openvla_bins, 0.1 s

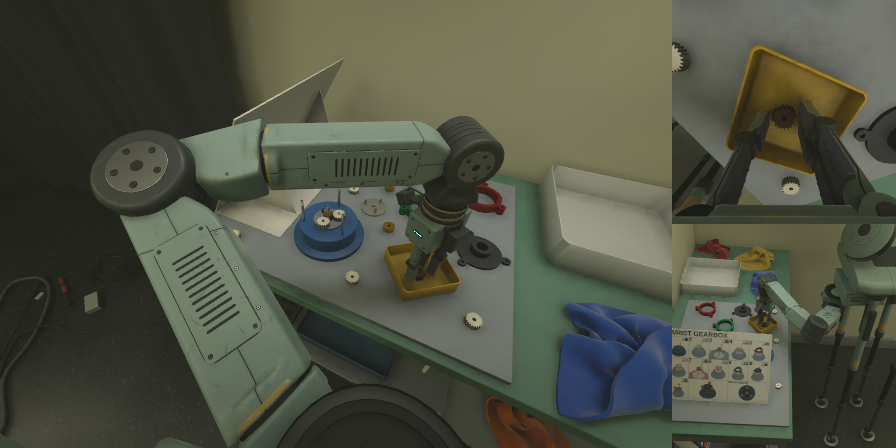R 161 84 505, 0 71 71, 84 -39 39, 34. Base. Head 18 45. Camera 459, 0 -71 -71

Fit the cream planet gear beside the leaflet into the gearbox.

128 121 121 128 128 128 71 128 128 128 128 128
